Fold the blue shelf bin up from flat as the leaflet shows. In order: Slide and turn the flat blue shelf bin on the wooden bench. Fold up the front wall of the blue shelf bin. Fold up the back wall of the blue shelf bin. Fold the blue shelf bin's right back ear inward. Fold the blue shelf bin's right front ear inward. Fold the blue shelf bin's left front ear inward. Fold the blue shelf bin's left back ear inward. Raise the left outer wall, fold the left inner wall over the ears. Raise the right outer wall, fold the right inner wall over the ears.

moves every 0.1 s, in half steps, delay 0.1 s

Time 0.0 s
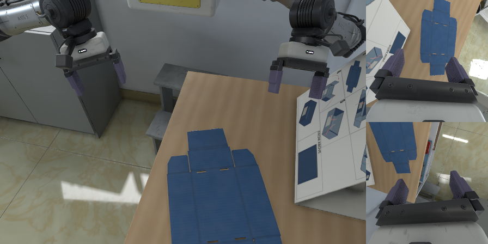C550 R450607371521594474403516481094e373589421 L563614367484577438402479499094e623622439

hold
R500494500 L500494500
R500480500e500482500 L500480500e500480500
R500466500e500464500 L500466500e499464502
R500460500e500456500 L500460500e499458502
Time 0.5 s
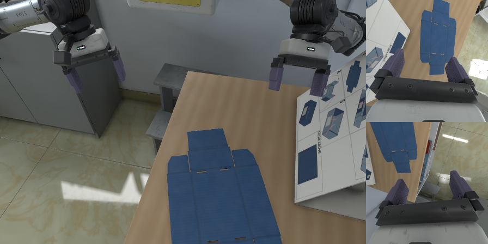C550 R450603371521594474403516481094e373585421 L563609367484576437402479499094e623618439

R500464500e500462500 L500466500e499464502
R500476500e500476500 L500476500e499476502
hold
hold
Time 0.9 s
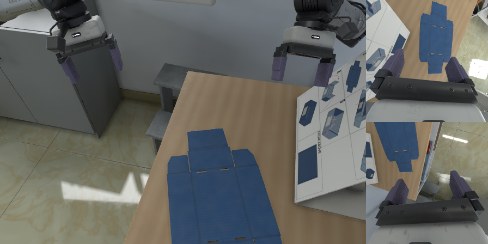C550 R450598371521594474403516481094e373580421 L563604367484576438402479499094e623613440

hold
hold
hold
R494512486497506496476 L486518497496498498476
R486526470494514490500 L471540496496498495500
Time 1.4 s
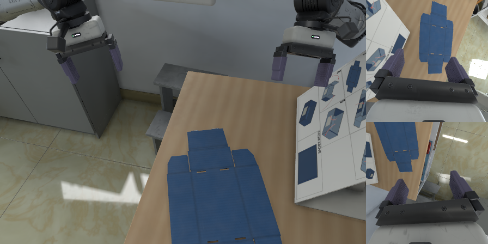C550 R450598371521594473403516482094e373581422 L562604367484576437402479499094e623613439

R477540457490522484500 L455560495492498494500e479526493
R473548448489526483500 L446570492490496493500e467544490
R470552444489526483500 L441576492490496493500e455556491
R471550442488526480500 L443576493490496493500e449560494
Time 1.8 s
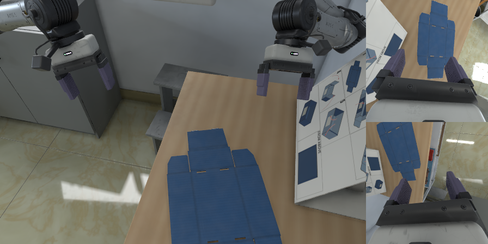C550 R446607361526589463404526496071e371589426 L552618365490573433401484497082e616622437

R471550442486528479500 L443576493488496492500e445562501
R470552444487528482500 L443574493488494492500e442560504
R470550444487526482500 L443574493490494493500e440558507
R471550442488526480500 L443576493490496493500e438556511
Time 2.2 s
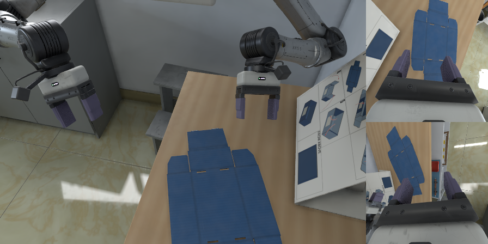C550 R440617350529583452408539510070e371596429 L541632364496569427401489495070e607632437

R468550443488528480500 L443576493489496490500e439552514
R468550443487528482500 L443576493489496490500e439546514
R470552444487528482500 L443576493490496493500e439542514
R472550445488528480500 L445572494490496493500e439538514
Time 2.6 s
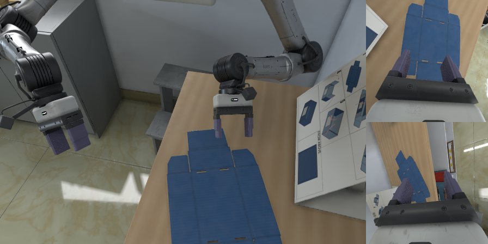C550 R434628338530574439418552524070e373605431 L529649362503563422400495492070e593643440

R475542453489524483500 L453562496492496494500
R481532463490518488500 L463548497494498495500
R490516479 L481526497
L495508497498500499500
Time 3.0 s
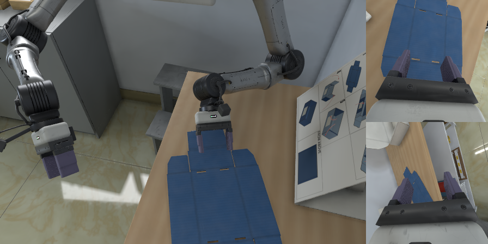C550 R428637327527565429431564533070e378612432 L518664361509558419401500489070e581650442

R501500498498502499500
hold
R500500500500500500500
hold
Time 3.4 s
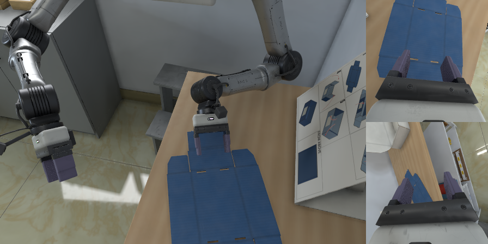C550 R428638327526564428431565533070e378613432 L518664360509557418401500489070e581650442

hold
R497500501
R495500502 L496500500 B500500502
R492500503500502500500 L494500499 B500500503
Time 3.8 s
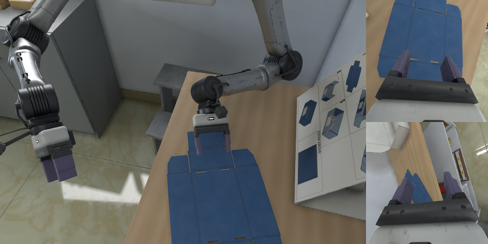C550 R428637327526564428431565533070e378613432 L518664360509557418401500489070e581650442

R489500503 L492500498500502500500 B500500505
R488500505500502500500 L490500497 B500500506
R486500506500502500500 L487500498500504500500 B500500507
R480500508500504500500 L485500499 B500500508
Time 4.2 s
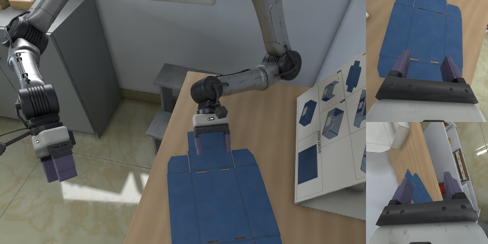C550 R428637326526564428431565533070e377613432 L518664360509557418401500489070e581651443

R478500509500504500500 L483500498500504500500 B500500509
R477500510500504500500 L479500496500504500500 B500500511
R474500511500504500500 L478498495500504500500 B500500512
R471500512500506500500 L478500495500506500500 B500500513
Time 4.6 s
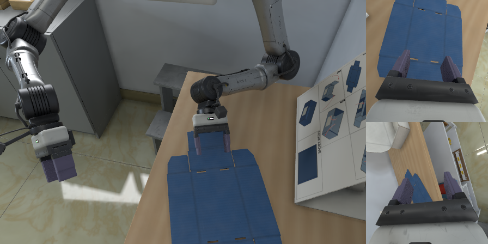C550 R428637327526564428431565533070e376613431 L518664360509557418401500489070e580651444

R469500513500506500500 L478500495500506500500 B500500514
R468500515500506500500 L475500496500506500500 B500500515
R466500514500506500500 L470500493500506500500 B500500516
R461500514500506500500 L468500492500506500500 B500500517
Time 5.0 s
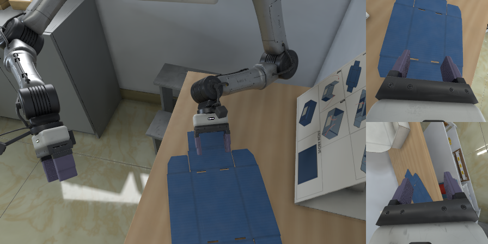C550 R428637327526564428431565533070e374612430 L518664360509557418401500489070e578652445

R460500516500508500500 L467500494500508500500 B500500518
R459500519500508500500 L466500496500508500500 B500500519
R457500518500508500500 L467500494500508500500 B500500520
R455500517500508500500 L465500493502508501500 B500500520
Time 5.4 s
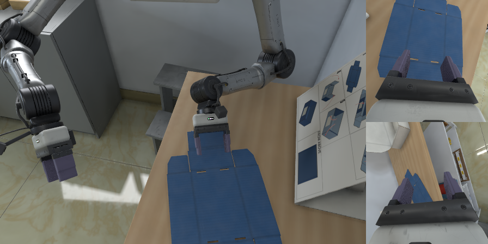C550 R428637327526564428431565533070e372612428 L518664360509557418401500489070e577652447

R452500518500508500500 L463500492500508500500 B500500521
R451500520500508500500 L461500493500508500500 B500500522
R451500522500508500500 L460500495500510500500 B500500523
R451500522500510500500 L459500492500510500500 B500500523
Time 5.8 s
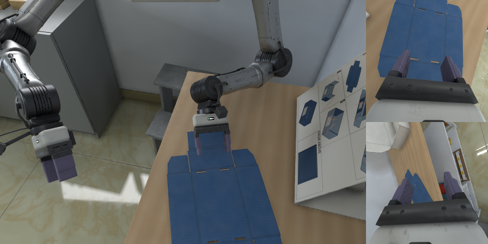C550 R428637326527564428431565532070e369611427 L518664360509558419401500489070e575653450

R449500521500510500500 L459500492500510500500 B500500523
R446500522500510500500 L457500491500510500500e473504491 B500500524
R445500524500510500500 L457500491500510500500e473504491 B500500524
R448500523500508500500 L456498493499510502500e476502485 B500500525
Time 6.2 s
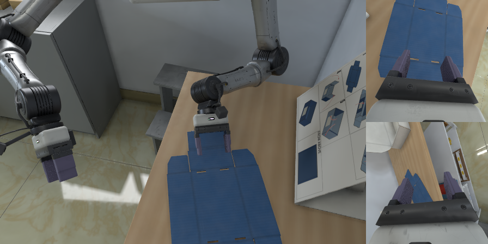C550 R428637326526564428431565533070e367609425 L518664360509557419401500489070e573653452

R446502522500508500500 L457500491500510500500 B500500525
R446500522500510500500 L457500491500510500500 B500500525
R445500524500510500500 L456500493500510500500 B500500525
R445500524500510500500 L456500493500510500500 B500500525
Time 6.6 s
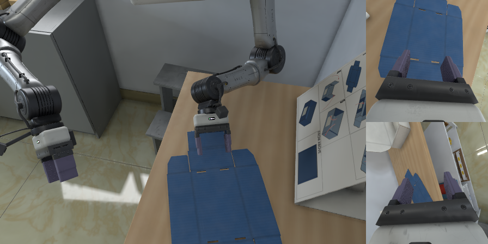C550 R429637326527564428431565532070e365607423 L518664360509557419401500489070e571653454

R445500524500510500500 L454500492500510500500 B500500525
R446498522500510500500 L457500491500508500500 B500500525
R446500522502510501500 L457500491500508500500 B500500524
R446500522500510500500 L456500493500510500500 B500500524
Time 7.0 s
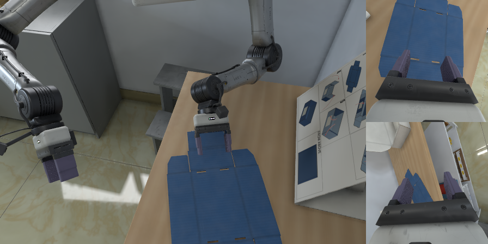C550 R429637326526564428431565532070e362602420 L518664360510557419401500488070e568653457

R448500523500510500500 L457500491500510500500 B500500524
R448502523500508500500 L459500492500510500500 B500500524
R450500519500508500500 L461500493500510500500 B500500523
R450500519500510500500 L461500493499510502500 B500500523
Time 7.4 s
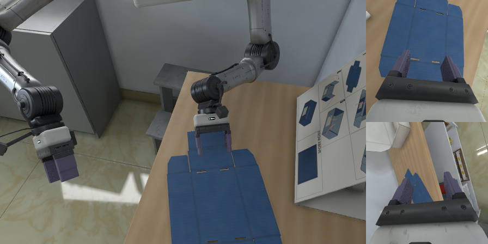C550 R429638326527564428431565532070e361598418 L519664360510557419401500489070e567652458

R451500520500510500500 L461500493500508500500 B500500522
R453500521500508500500 L463500492500508500500 B500500521
R454500519500508500500 L463498492500508500500e478498491 B500500521
R455500517500508500500 L465500493500508500500 B500500520
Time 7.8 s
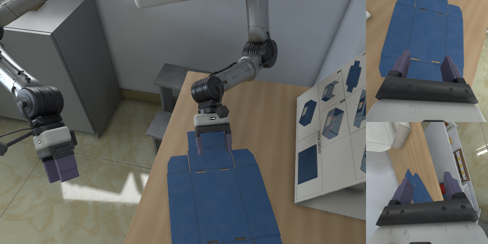C550 R429637326527564428431565532070e360591416 L519664360509557418401500488070e566652460

R458500516500506500500 L467502494500508500500 B500500519
R460500516502506501500 L467500494500508500500 B500500518
R463500515502506501500 L469500495500506500500 B500500518
R465500516500506500500 L471500494500506500500 B500500517
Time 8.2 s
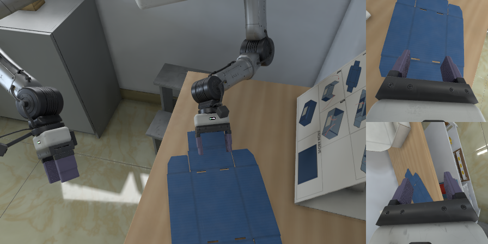C550 R430637326527564428431565532070e360584412 L519664361510557419401500488070e563651462

R466500514500506500500 L473500495500506500500 B500500515
R469500513500506500500 L476500494500506500500 B500500514
R470500509500506500500 L478500495500506500500 B500500513
R474500511500504500500 L479498496 B500500512
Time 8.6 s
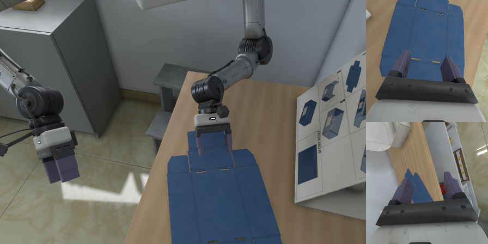C550 R430637326527564428431565532070e361576409 L519664361510557419401500488070e562650464

R477500510500504500500 L479498496500504500500 B500500511
R478500509500504500500 L482500495500504500500 B500500510
R481500506500504500500 L486502497500504500500 B500500509
R486500506 L487500498 B500500507
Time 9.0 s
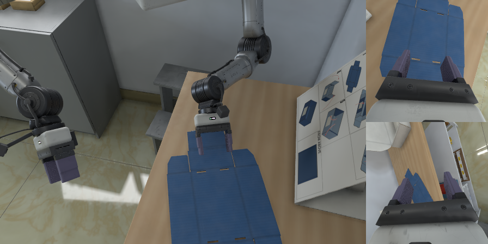C550 R430637326527564428431565532070e361572407 L519664360510557419401500488070e561650464

R487500507500502500500 L489500499500502500500 B500500506
R488500505 L492500498 B500500505
R492500503500502500500 L494500499500502500500 B500500504
R496500500
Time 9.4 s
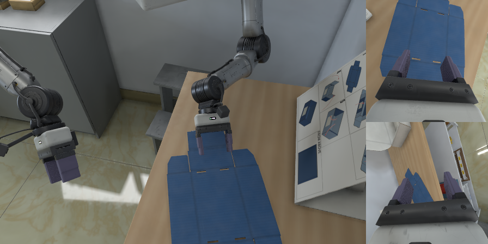C550 R430637326528564428431565532070e362569405 L519664361510557419401500488070e561650465

R497500501 L498500499
hold
hold
hold
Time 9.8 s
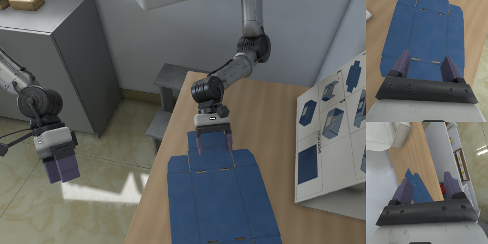C550 R430637326527564428431565532070e362568405 L519664361510557419401500488070e560650465

hold
Le527486482
Le553470462
Le563460452
L501500498e560454450
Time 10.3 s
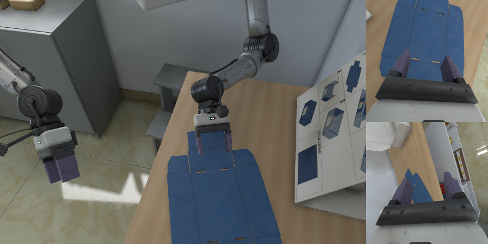C550 R430637326527564428431565532070e362568405 L519664361510557418401500488070e566647461

Le553448449
Le547442448
Le543440448
Le534436448
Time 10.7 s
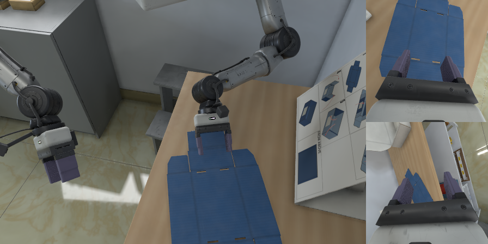C550 R430637326527564428431565532070e362568405 L519664360510557418401500488070e578636450

Le527434448
Le522430448
L500500500e513428448
Le506426449
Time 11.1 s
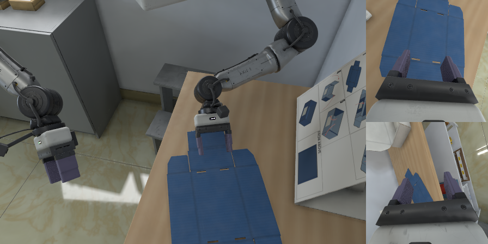C550 R430637326527564428431565532070e362568405 L519664360510557418401500488070e584622439

Le498426452
L500500500e497448467
Le498476486
hold
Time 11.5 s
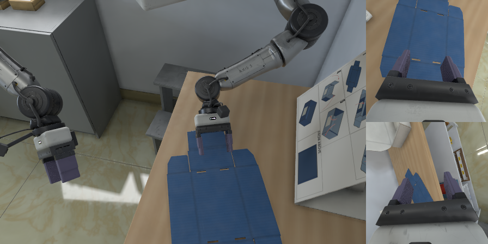C550 R430637326527564428431565532070e362568405 L519664360510557418401500488070e584608429

hold
hold
L500512491
L498528481
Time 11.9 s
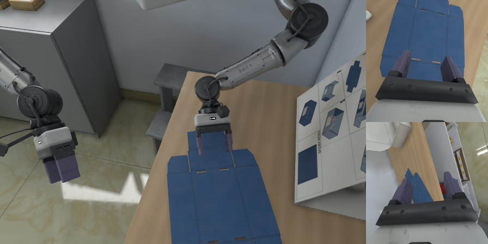C550 R430637326527564428431565532070e362568405 L519664360510557419401500488070e584607429

L498540474
L497546471500502500500
L496542473
L498534479
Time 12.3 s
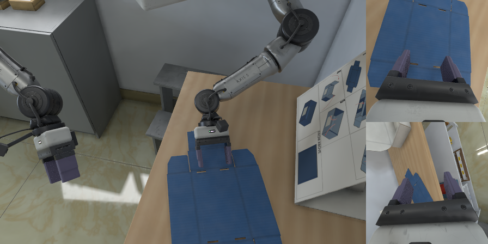C550 R430637326527564428431565532070e362568405 L519673355510557419401501489070e579611429

L498526490
L500524500
L499516506
L501512512
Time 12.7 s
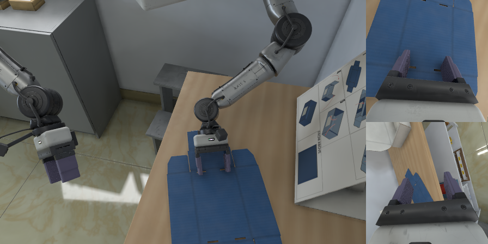C550 R430637326527564428431565532070e362568405 L518677352509557418401500489070e575614429

L501512516
L502512521503502499500
L503510529503508499500
L507508539503514499500
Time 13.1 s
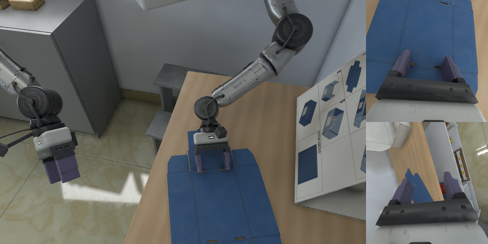C550 R430637326527564428431565532070e362568405 L518678355508557418400500490070e577614430

L513508558503524499500
L516508574503530499500
L519510582501534498500e568484526
L516510582501536498500
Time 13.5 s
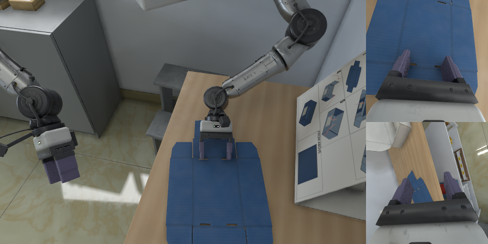C550 R430637326527564428431565532070e362568405 L520677366493556418400499508070e587613434

L516510582504536497500
R502502505 L518510583505536496500
R514508521505500503500 L518510583503536495500
R529516540512502504500 L518510583503536495500
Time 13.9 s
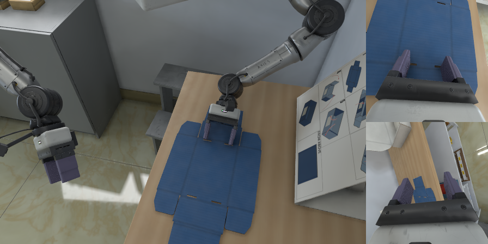C550 R430637326527564428431565532070e362568405 L523677382472556422405499533070e601610441

R545522557518502505500 L517510585505538496500
R553528568521502507500 L518510583505536496500
R559530573523502507500 L515510571502530496500
R558528575523502507500 L511506553502522496500
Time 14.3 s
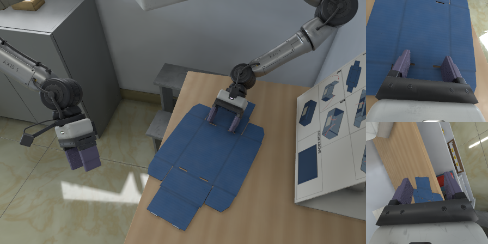C550 R442643340522576439428555543070e364576403 L526678399453556432418499557070e613606451

R556528574524502506500 L502482526504510500500
R556528574524502506500 L494460504512500504500
R556526570523502507500 L489462486524488515500
R556524567523502507500 L489482481536478525500
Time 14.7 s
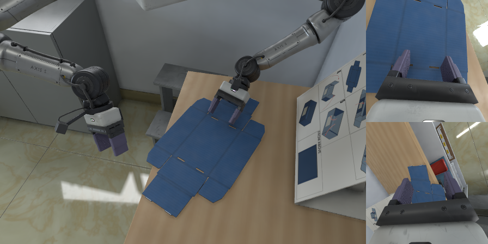C550 R452648355518585451427545551070e367586401 L526672402449559437419493558070e615601450

R557526572523500507500 L487494486542474533500
R556528574523502507500 L486496488543474534500
R557528572523502507500 L489494487543474534500
R556526570522502505500 L489494486543474534500
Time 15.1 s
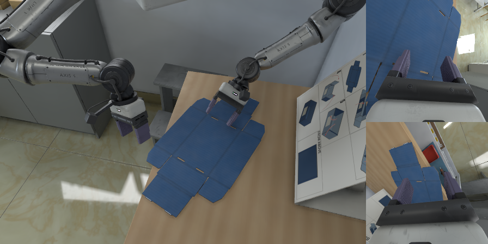C550 R466654372512594468425529560070e379606397 L523671398445565447417454530070e614598447

R558524570522502505500 L489496487543474534500
R556526571523502507500 L487496486542474533500
R556526570523502507500 L487494486542474533500
R555530569523502507500 L488494485544474532500
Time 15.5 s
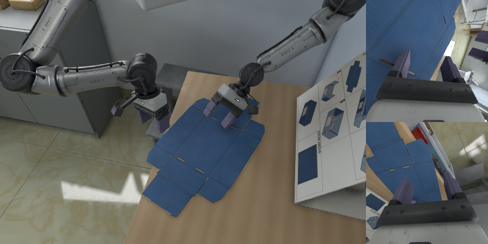C550 R478660387507599485425515565070e393621395 L520670396438565457429430495070e612596444

R543548556518502505500 L488494485544474532500
R529564540512500504500 L489494487542474533500
R513566523 L488494489536476530500
R505556507502500501500 L491496491531482523500
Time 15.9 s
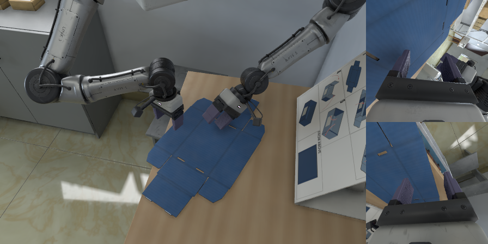C550 R485672397503600494425506566070e402630398 L518668393430562464452422460070e610594441

R500532500 L495498493518490514500
hold
hold
R500500500
